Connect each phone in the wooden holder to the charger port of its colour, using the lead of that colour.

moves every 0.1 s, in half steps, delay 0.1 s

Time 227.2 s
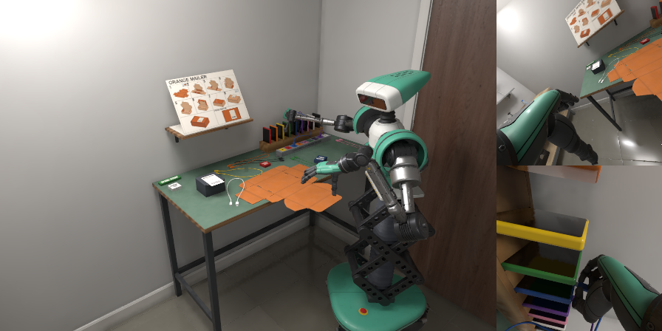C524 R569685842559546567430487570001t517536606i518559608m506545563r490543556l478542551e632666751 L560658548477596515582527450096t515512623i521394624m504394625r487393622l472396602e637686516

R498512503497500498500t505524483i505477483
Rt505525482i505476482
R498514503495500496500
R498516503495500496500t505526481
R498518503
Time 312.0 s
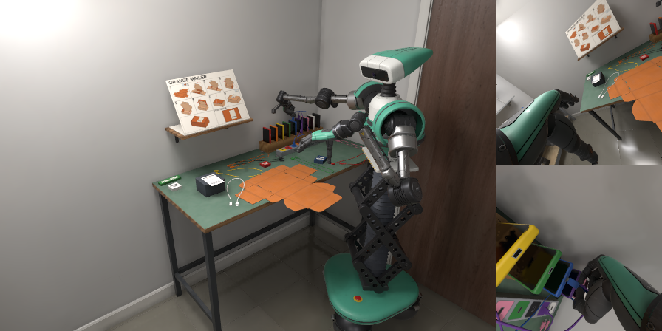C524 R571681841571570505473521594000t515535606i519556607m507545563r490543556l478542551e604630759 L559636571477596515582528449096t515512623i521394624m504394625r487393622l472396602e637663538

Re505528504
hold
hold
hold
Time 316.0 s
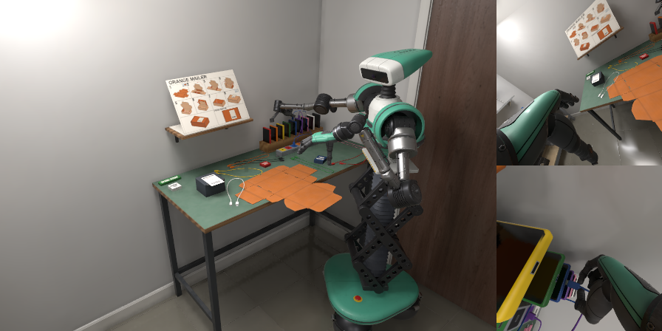C524 R570680842580555522475498597000t512535607i520555607m507545563r490543556l478542551e601636754 L559638570477596515582528449096t515512623i521394624m504394625r487393622l472396602e637665538

R496510502510500507500t508518489i502485491
R497510500513500510500
R497510500513500510500t508519489
R496512499508500506500
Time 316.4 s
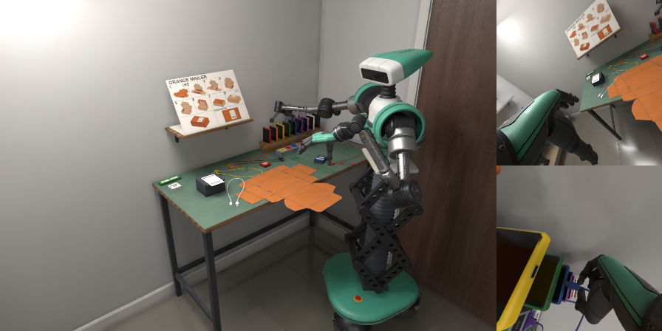C524 R569681842577558527475488596000t510535607i519555607m507545563r490543556l478542551e608645758 L559638570477596515582528449096t515512623i521394624m504394625r487393622l472396602e636665538

R496512499503500502500
hold
hold
R496516502500504500500t510520488i503484490
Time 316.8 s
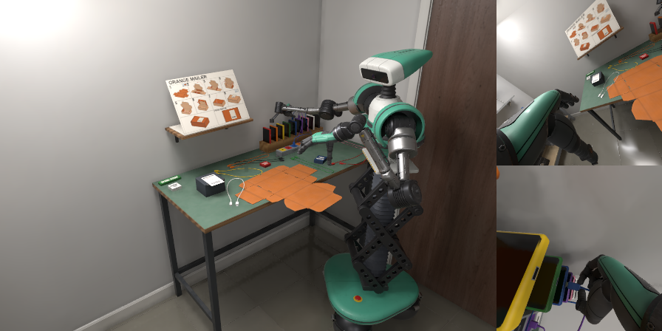C524 R569681841576559528475486596000t510536607i519555607m507545563r490543556l478542551e609646758 L559638570477596515582528449096t515512623i521394624m504394625r487393622l472396602e636665538

R495520504500508500500t510521487i503483489
R493522502500508500500
R495524496t511521487e447444468
R495526496e470464477
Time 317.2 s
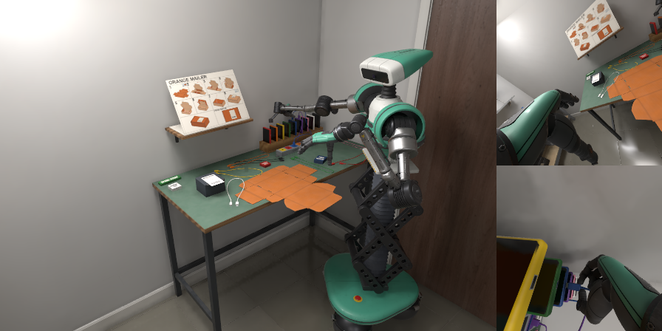C524 R569681841577559525480485597000t509536606i519555607m507545563r490543556l478542551e599636753 L560638570477596515582528449096t515512623i521394624m504394625r487393622l472396602e637665539

R497526498497500500500e487488490
Re495504496
hold
R497524500
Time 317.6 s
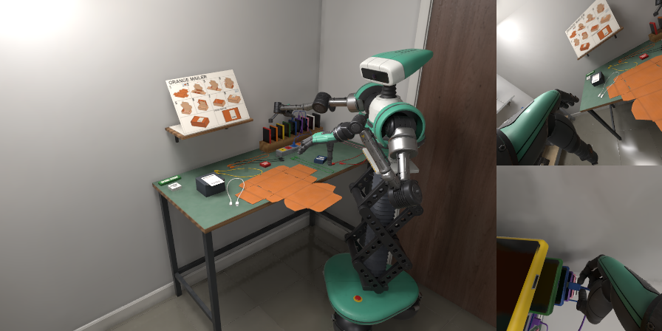C524 R569681841577559525481485597000t509536606i519555607m507545563r490543556l478542551e598633752 L560638570477596515582528449096t515512623i521394624m504394625r487393622l472396602e637665539

hold
hold
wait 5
R494528501t511522486i504481487e521540508
R494528501502500501500e535560516
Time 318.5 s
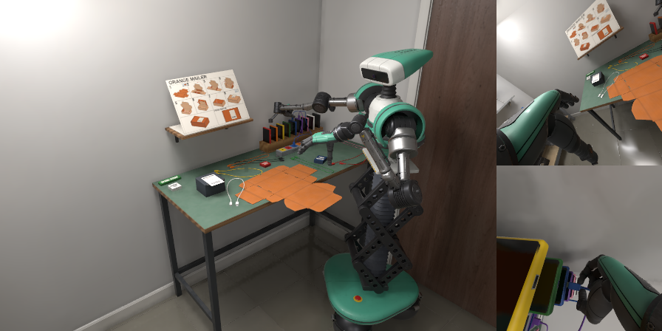C524 R569681841577559524481485597000t509536606i519555607m507545563r490543556l478542551e599635752 L560638570477596515582528449096t515512623i521394624m504394625r487393622l472396602e636665538

R497532500503500502500e526550512
R496534502500500503500
R496534502
hold
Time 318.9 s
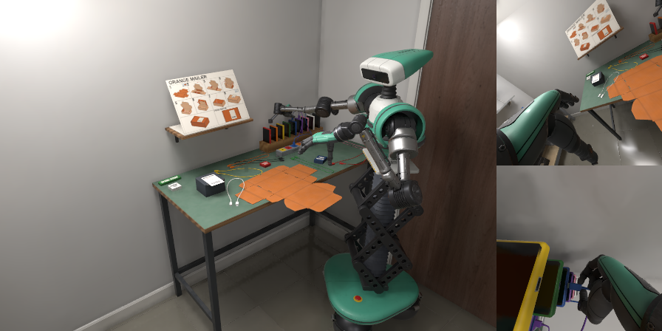C524 R569682841576560526481482597000t506537605i519556607m507545563r490543556l478542551e602640754 L560638570477596515582528449096t515512623i521394624m504394625r487393622l472396602e636665538

hold
hold
R499532502498498499500
R499534502500498500500t515522486i505480485
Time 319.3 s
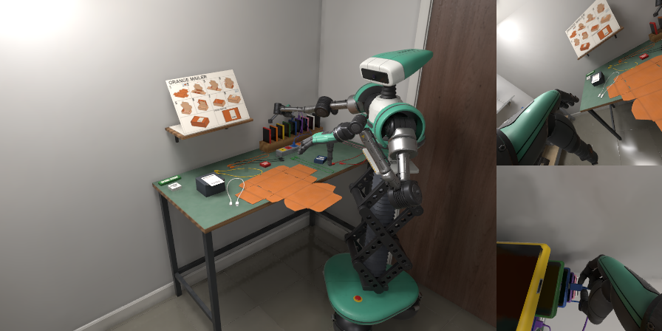C524 R568682841576560526481482597000t506537605i519556607m507545563r490543556l478542551e602641754 L560638570477596515582528449096t515512623i521394624m504394625r487393622l472396602e636665538

R499538502
R500540503498500499500t515522487
R499536504t513517491
hold
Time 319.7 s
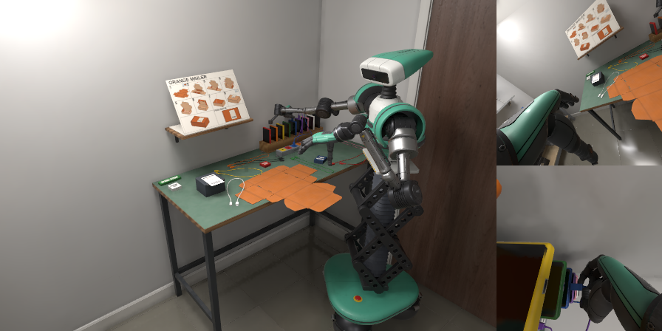C524 R569683842575560527481480596000t505542601i519555606m507545563r490543556l478542551e603642754 L560638570477596515582528449096t515512623i521394624m504394625r487393622l472396602e636665538

hold
hold
R498520499t513516492i504481487
R500510500t511509497i502488492m500499503r500499502l500499501
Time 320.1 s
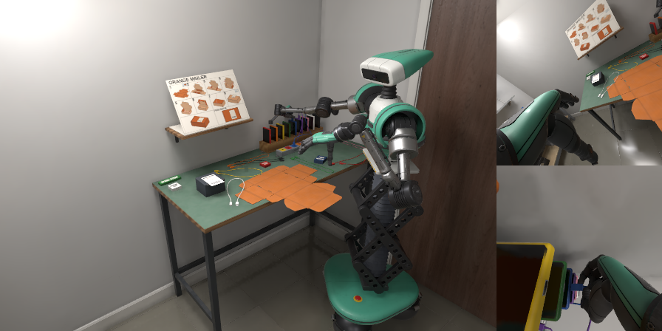C524 R569683842575561527481479596000t505542601i519555607m507545563r490543556l478542551e604643755 L560638570477596515582528449096t515512623i521394624m504394625r487393622l472396602e636665538

R502504501t508495502i500503498m500498507r500499504l501499502
R501502498t510484505i498514501m500499507r500496507l501498507
R501502498498500499500t508481505i497517501m500500506r500498508l501498505
R498502499t509481505i497514502m499500507l500499503
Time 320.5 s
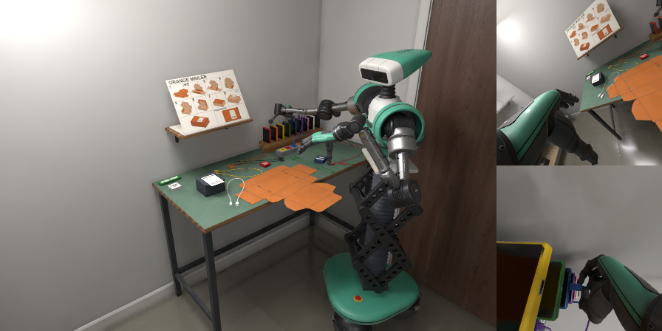C524 R569682842575560527481481596001t508536603i519562607m507543569r490540561l479540555e607645756 L559637571477596515582528449096t515512623i521394624m504394625r487393622l472396602e636665538

R489502492t510485503i499505500m499500506l500500502
R481492486500498497500t504496500m500500503r500500502l500500502
R475484476499488492500t501502500r500500501
R474480471496478485500t498499499i499504500m500500499
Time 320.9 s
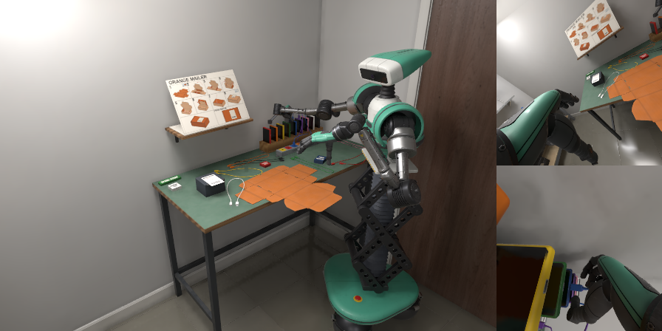C524 R566682840575560528479482596023t518519607i517571607m506544575r490540566l478539558e606646755 L559637571477596515582527449096t515512623i521394624m504394625r487393622l472396602e636665538

R476480469492468477500t497492504i498510504l500500501
R478480469492462471500t498487511i498515512
R480480463491460468500t498486516i499512515
R486482455492464471500t499491512
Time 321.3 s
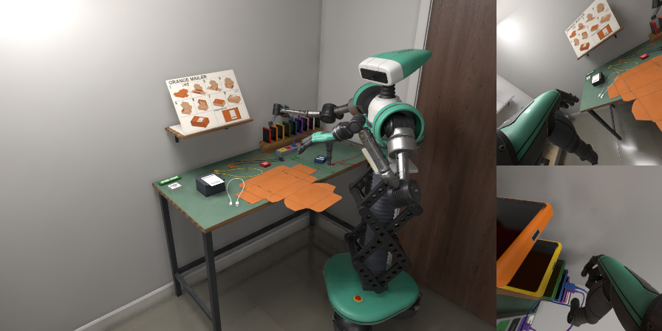C524 R561677833576548544454492588037t516511614i515584616m506543574r490540566l478539559e615654759 L559637571477596515582527449096t515512623i521394624m504394625r487393622l472396602e636665538

R497488435494476481500i501503505l501500500
R507494418497488490500i500502502
R511498426
R509498444
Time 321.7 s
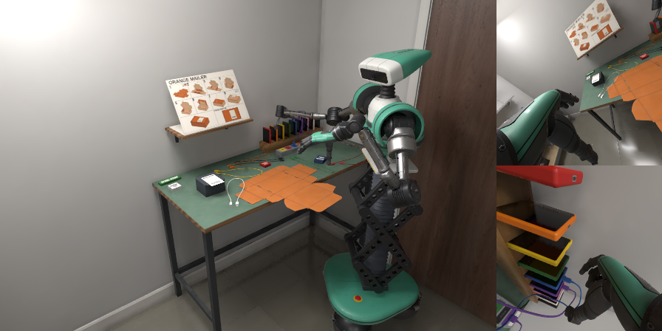C524 R560675819573540555440502580046t515505623i515589624m506543574r490540566l479539559e623659761 L559637571477596515582527449096t515512623i521394624m504394625r487393622l472396602e636665538

R506500472
R502500491
R500500500
R500500500500500500500
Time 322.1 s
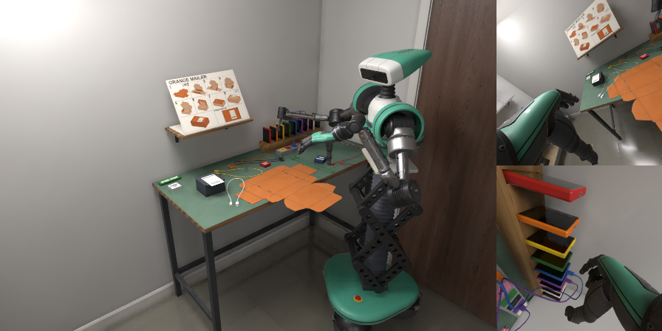C524 R561675814574540554440502580047t515505623i515590624m506543574r490540566l479539559e624660760 L559637571477596515582527449096t515512623i521394624m504394625r487393622l472396602e636665538

hold
hold
hold
B500504500
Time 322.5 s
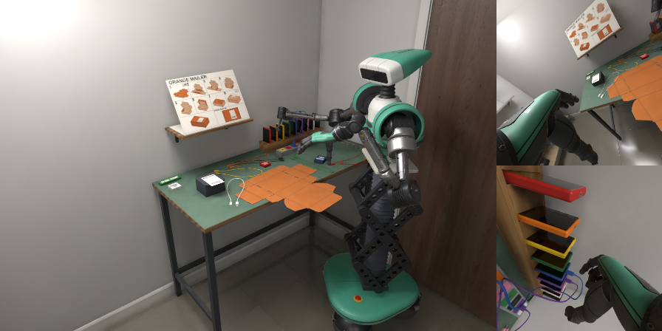C524 R561675814574540554440502580047t515505623i515590624m506543574r490540566l479539559e624660760 L559638571477596515582527449096t515512623i521394624m504394625r487393622l472396602e636665538

B500512500
B500521500
B500529499
B499537499
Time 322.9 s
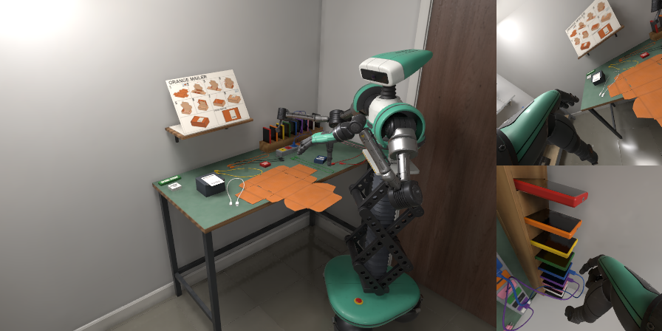C524 R561675807574540554440502580047t515505623i515590624m506543574r490540566l479539559e623660753 L559637564477596514582527449096t515512623i521394624m504394625r487393622l472396602e636665531

B499543499
B499548500
B500552499
B500556499
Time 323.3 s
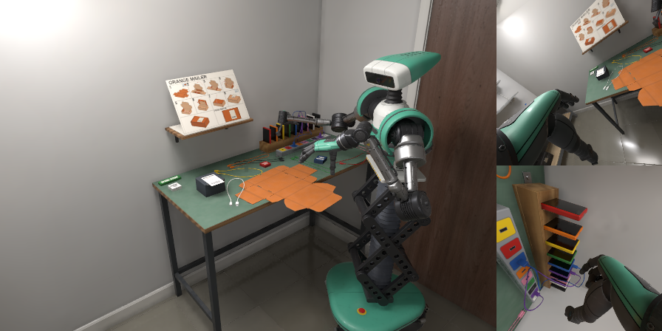C524 R561675787574540554440502580047t515505623i515590624m506543574r490540566l479539559e623660733 L558637544477596515582527449096t515512623i521394624m504394625r487393622l472396602e635665511

B499558499
B499558499
B499556499
B499554499
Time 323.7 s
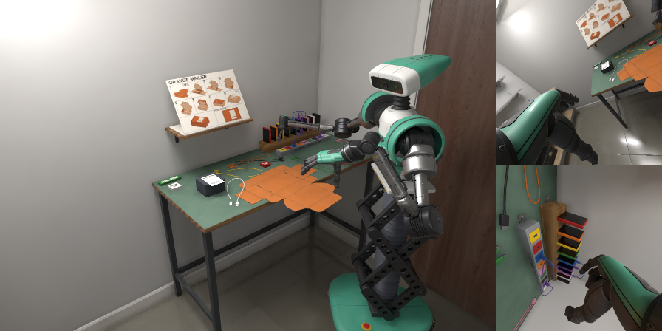C524 R560674762574540554441502580047t515505623i515590624m506543574r490540566l479539559e622660709 L556638519477596515581527449096t515512623i521394624m504394625r487393622l472396602e633665487

B499550499
B500545499
B500539500
B500532500
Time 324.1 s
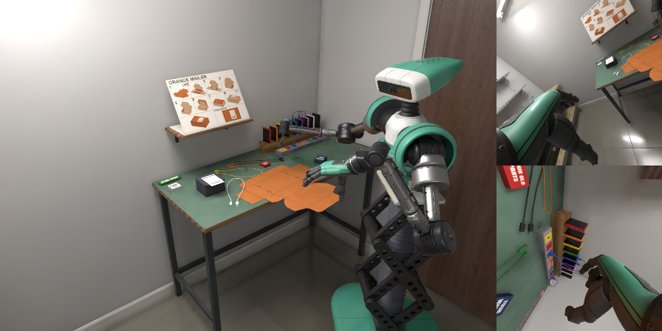C524 R560674743574540554441502580047t515505623i515590624m506543574r490540566l479539559e621660689 L555638500477596515581528449096t515512623i521394624m504394625r487393622l472396602e632665467

B500524500
B500515499
B499507500
hold
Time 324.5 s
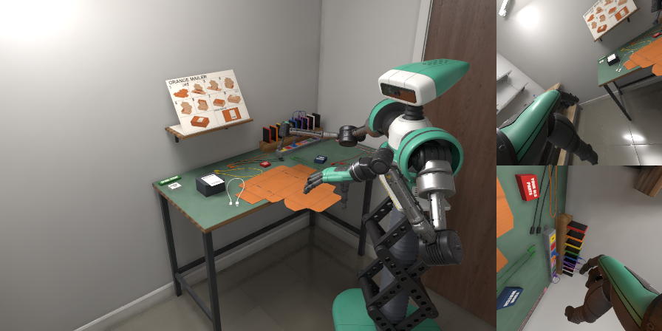C524 R559674736574540554441502581047t515505623i515590624m506543574r490540566l479539559e621660682 L555638492477596515581528449096t515512623i521394624m504394625r487393622l472396602e632665460

hold
hold
hold
hold
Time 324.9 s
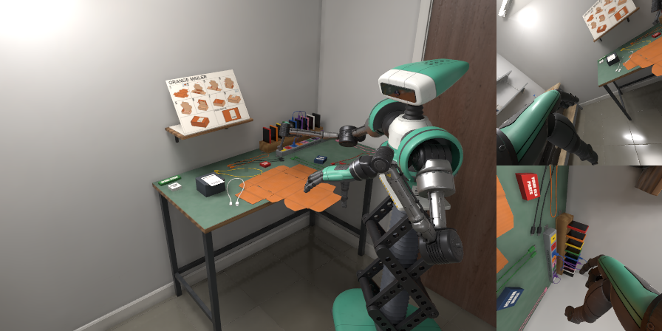C524 R559675737574540554441502581047t515505623i515590624m506543574r490540566l479539559e621660682 L555637493477596515581527449096t515512623i521394624m504394625r487393622l472396602e632665460

R501502498 L500504497
R500516500e498524493 L500516500e500516500
R499536502e496550489 L500532503e497534500
R499552502e496566489 L498548503e496550502
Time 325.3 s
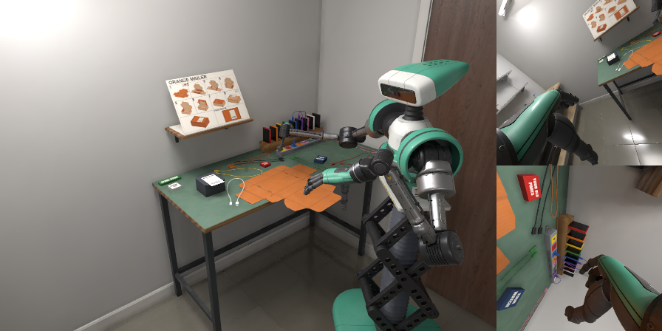C524 R560679736574540554441502581047t515505623i515590624m506543574r490540566l479539559e621665681 L555641493477596515581527449096t515512623i521394624m504394625r487393622l472396602e632668460

R497554500501500498500e496566489 L497554500e498554503
R498552499e497564490 L498552499e498552503
R501546498e498560493 L501546498e494548501
R503536500e498558493 L503538500e490546500
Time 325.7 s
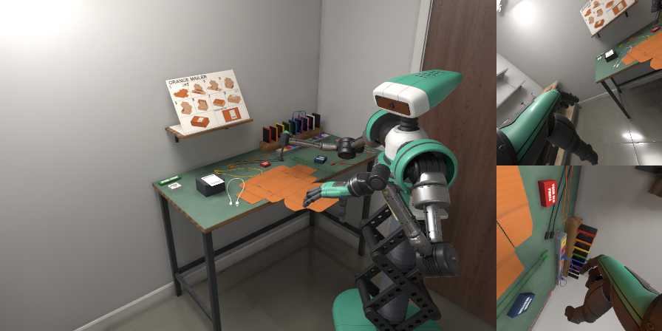C524 R559690736574540554441502581047t515505623i515590624m506543574r490540566l479539559e620678679 L554653493477596515581527449096t515512623i521394624m504394625r487393622l472396602e632680461

R502532501e495556494 L502532501e487542498
R500518500e495548494 L502520501e486528495
R500504500499500502500e495526494
L503496500
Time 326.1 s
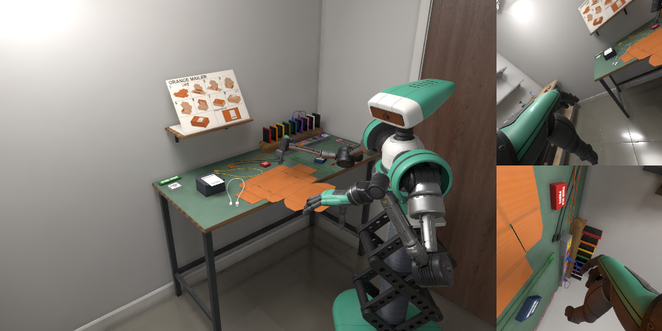C524 R559694736574540554441502580047t515505623i515590624m506543574r490540566l479539559e619688678 L555657493477596515581527449096t515512623i521394624m504394625r487393622l472396602e630686460

hold
hold
hold
R498504503502506514500
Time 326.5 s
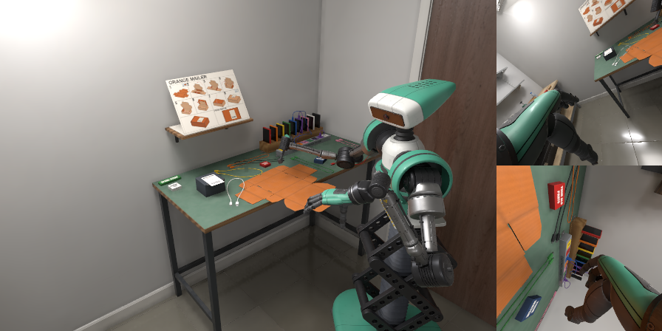C524 R560694736574541554441502581047t515505623i515590624m506543574r490540566l479539559e619688677 L555657493477596515581528449096t515512623i521394624m504394625r487393622l472396602e630686460

R497506508503514530500
R497506510502520541500
R498506513502522551500
R498506513502524554500
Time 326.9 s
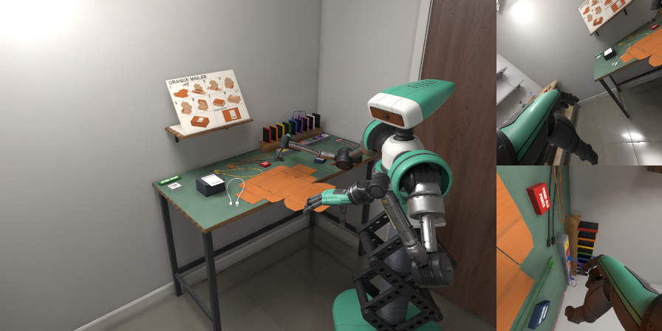C524 R558696738566560545453486587047t515505623i515590624m506543574r490540566l479539559e618689675 L555657493477596515581527449096t515512623i521394624m504394625r487393622l472396602e630686460

R499506514502526554500
R501504516502526554500
R504500518503528552500
R510496520502532551500
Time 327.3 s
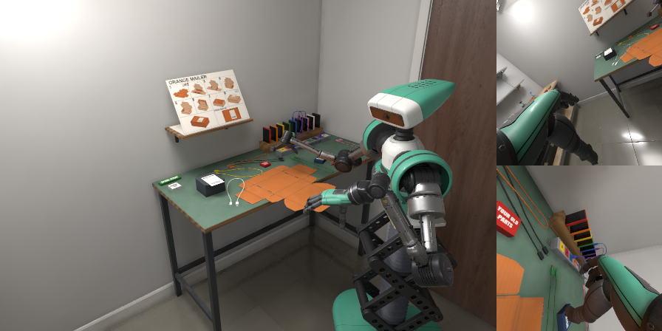C524 R558698741545582535480471594047t515505623i515590624m506543574r490540566l479539559e617691673 L555657493477596515581527449096t515512623i521394624m504394625r487393622l472396602e630686460

R514494521502534551500
R516492522501534548500
R516492522501532548500
R517494520501534548500
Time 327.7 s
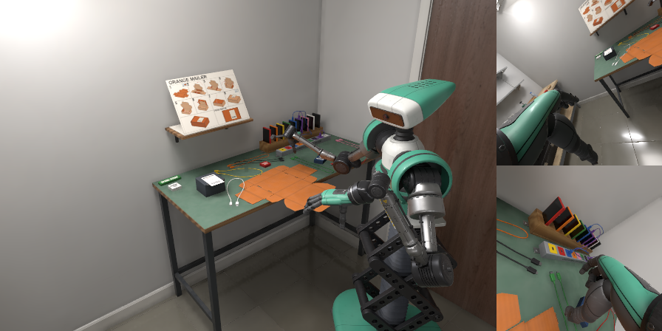C524 R560697745520594527515470594047t515505623i515590624m506543574r490540566l479539559e615692670 L555657493477596515581527449096t515512623i521394624m504394625r487393622l472396602e630686460

R520498520501536546500
R523500522502540544500
R528502523500542543500
R528502523500542543500
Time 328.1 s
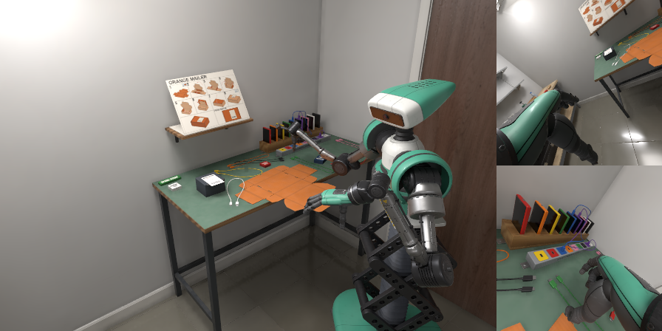C524 R564697750495596526549480585047t515505623i515590624m506543574r490540566l479539559e614693668 L555657493477596515581527449096t515512623i521394624m504394625r487393622l472396602e630686460

R526504522500542540500 L500500500
R523514520501538536500
R518528519500532530500
R507548518500520520500e506508495
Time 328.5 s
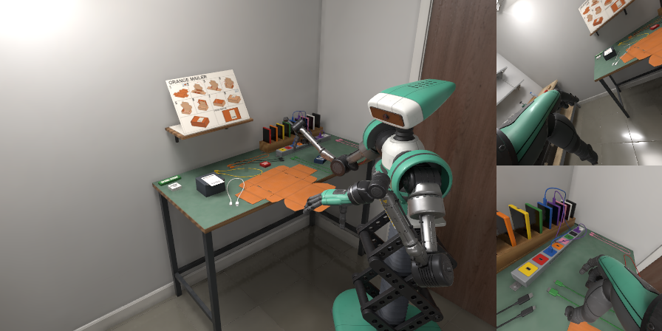C524 R568700754477593530574497567047t515505623i515590624m506543574r490540566l479539559e612694666 L555657493477596515581527449096t515512623i521394624m504394625r487393622l472396602e630686460

R497566518500510510500
R492578517
R490576513
R491558508
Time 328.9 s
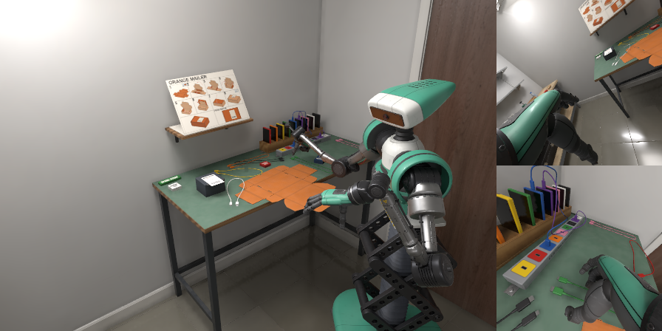C524 R567715758474592531577500564047t515505623i515590624m506543574r490540566l479539559e613695665 L555657493477596515581527449096t515512623i521394624m504394625r487393622l472396602e630686460

R495536506
R498516503
hold
R500500500
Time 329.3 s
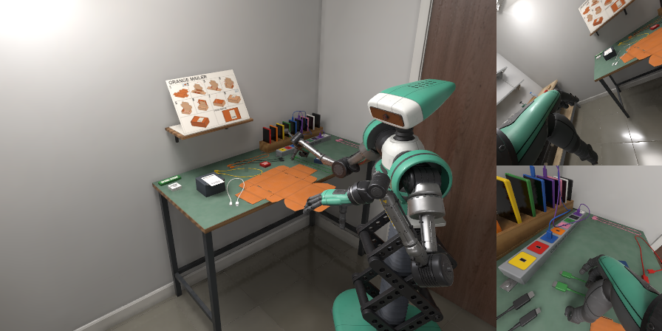C524 R566720759474592531577500564047t515505623i515590624m506543574r490540566l479539559e614695664 L555657493477596515581527449096t515512623i521394624m504394625r487393622l472396602e630686460

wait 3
R479494504495498506500
R458490509488496513500
R453494512486496515500
R461502508488496513500
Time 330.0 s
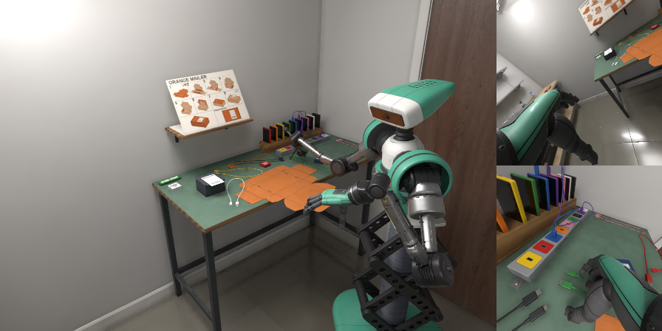C524 R560719760468591525575508565047t515505623i515590624m506543574r490540566l479539559e609690667 L555657493477596515581527449096t515512623i521394624m504394625r487393622l472396602e630686460

R476510505
R493514502498498503500
R510512507
R519506514
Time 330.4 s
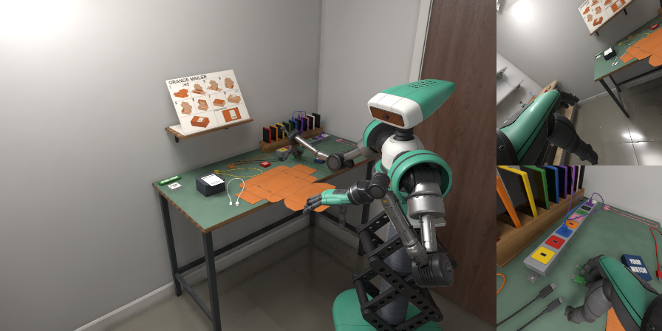C524 R556721761463591521574515566047t515505623i515590624m506543574r490540566l479539559e608689668 L555657493477596515581527449096t515512623i521394624m504394625r487393622l472396602e630686460

R523502520
R521500518
R513498512
Rt500501498i500497495
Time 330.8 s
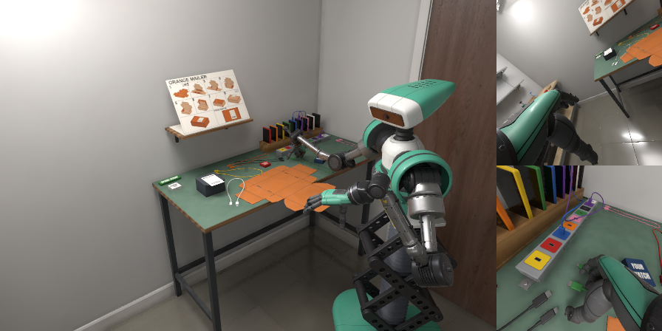C524 R560722764463591521574515566046t515505623i515589624m506543574r490540566l479539559e610689670 L555657493477596515581527449096t515512623i521394624m504394625r487393622l472396602e630686460

R500502500503500500500t500505492i500492487
R496506499505500496500t501511484i501489484
R496510499505500494500t501511485i501490488
R497510500504500495500t501511491i501490495
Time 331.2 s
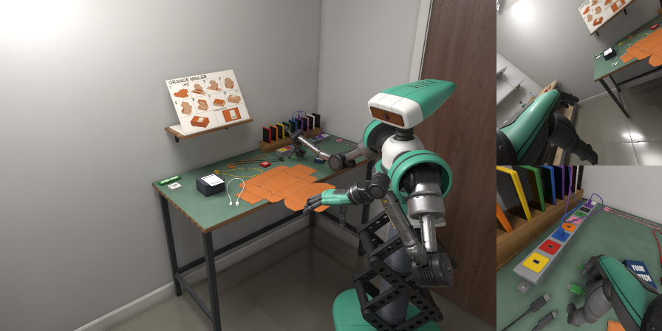C524 R560722765465591523574512566033t516513612i516579610m506543574r490540566l479539559e610689669 L555657493477596515581527449096t515512623i521394624m504394625r487393622l472396602e630686460

R499510502504500495500t501510497i501491499
R499512502504500495500t500502499i500496499
R499512502506500495500t501508497i502491496m500500498r500500498l500500498
R497512500506500495500t500500499i500499500m501500500r500501500l500499500
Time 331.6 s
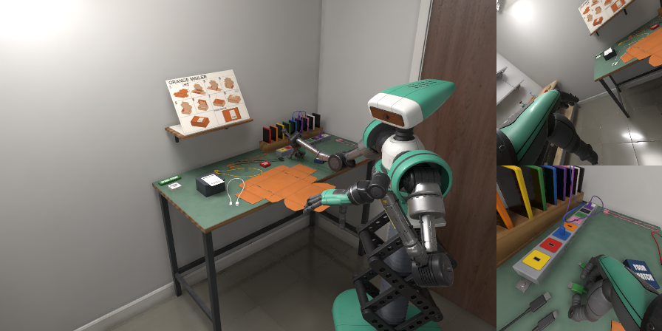C524 R560725765468591525574507567019t516522606i517570607m506543574r490540566l479539559e610689669 L555657493477596515581527449096t515512623i521394624m504394625r487393622l472396602e630686460

R497508500504500495500t500501500r500500501l500500501
R500504500504500495500i500500501m500500501r500500501l500500501
R502502501504500495500t501508498i502491497m500500498r500500498l500501499
R500502500504500495500t501501500i500501500m499500500r500500499l501500500
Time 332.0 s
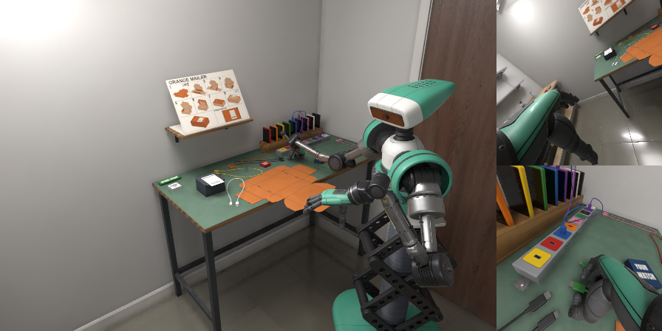C524 R560727765472592529574502567016t516524606i517567607m507543574r490540566l479539560e610689669 L555657493477596515581527449096t515512623i521394624m504394625r487393622l472396602e630686460

Ri499503501l500500501
R500500500r500500501l500500501
R501504498t500499501m500500501
R501508498
